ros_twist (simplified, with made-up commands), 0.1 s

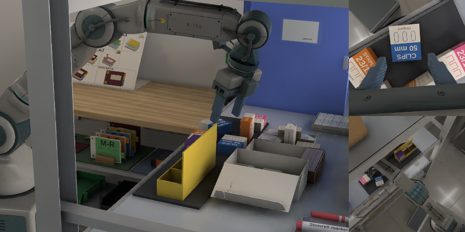R 619 -12 56, -24 20 -95, 63 78 0, 66. Base. Camera 662 -1321 498, -12 94 -33, 99 13 2

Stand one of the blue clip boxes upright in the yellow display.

twist: {linear: {x: 0.000, y: 0.000, z: 0.000}, angular: {x: 0.00, y: 0.00, z: 0.00}}
gripper: {position: 0.066}
cmd_vel: {linear: {x: 0.000, y: 0.000}, angular: {z: 0.00}}
